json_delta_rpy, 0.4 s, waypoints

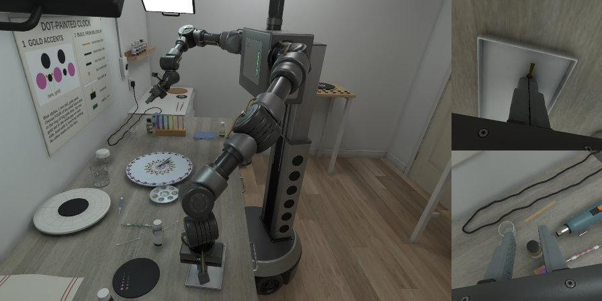R 591 -426 962, 61 -35 -71, -50 -87 0, 30. L 444 618 768, -7 -20 -98, 95 -32 0, 0. Base. Camera 534 1137 1436, -23 -86 -46, -97 23 5

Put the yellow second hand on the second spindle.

{"right": {"position": {"x": 0.6, "y": 0.1, "z": -0.1}}, "left": {"position": {"x": 1.7, "y": -4.2, "z": 27.1}, "rotation": {"roll": -0.1, "pitch": 0.1, "yaw": 0.1}}, "base": {"forward": 0.0, "left": 0.0, "turn_left": 0.1}}
